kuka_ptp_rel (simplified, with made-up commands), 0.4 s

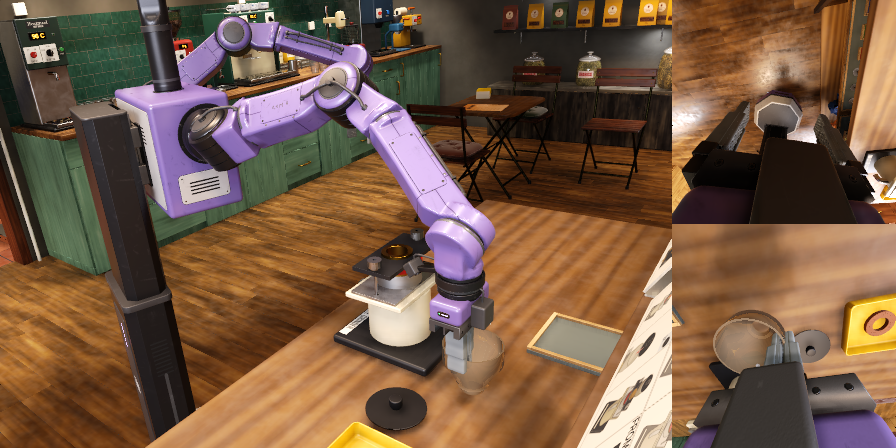R joints 123 47 -65 69 64 -68 -9, 207 -772 107, 0 0 -100, -94 -34 0, 6. L joints 130 -7 29 64 5 -82 55, 586 35 254, 0 0 -100, 0 -100 0, 94. Torso joints 775. Base. Camera -286 -1295 633, 46 80 -38, 85 -52 -8

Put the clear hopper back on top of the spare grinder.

R: PTP_REL {A1 8.43, A2 -11.84, A3 -7.85, A4 13.46, A5 0.68, A6 -2.02, A7 -1.61}
R: GRIP(0.0)
L: PTP_REL {A1 0.09, A2 0.13, A3 0.00, A4 0.12, A5 -0.01, A6 0.02, A7 -0.07}
